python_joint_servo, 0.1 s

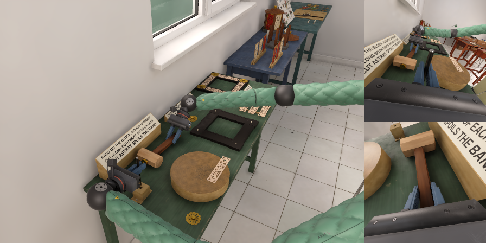R joints 64 17 -67 60 -76 58 -62, 988 77 805, 5 78 -62, 100 -7 0, 30. L joints 51 43 -35 61 -46 90 -84, 914 403 931, -2 -99 -16, -100 2 0, 8. Torso joints 628. Base. Camera 375 1005 1688, 42 -71 -57, -86 -50 -1
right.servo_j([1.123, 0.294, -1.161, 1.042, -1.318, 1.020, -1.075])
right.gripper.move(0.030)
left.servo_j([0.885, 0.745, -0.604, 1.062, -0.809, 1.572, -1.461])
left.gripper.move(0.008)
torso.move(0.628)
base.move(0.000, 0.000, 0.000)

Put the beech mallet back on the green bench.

right.servo_j([1.135, 0.288, -1.175, 1.034, -1.329, 1.034, -1.066])
right.gripper.move(0.045)
left.servo_j([0.885, 0.744, -0.604, 1.061, -0.809, 1.573, -1.462])
left.gripper.move(0.000)
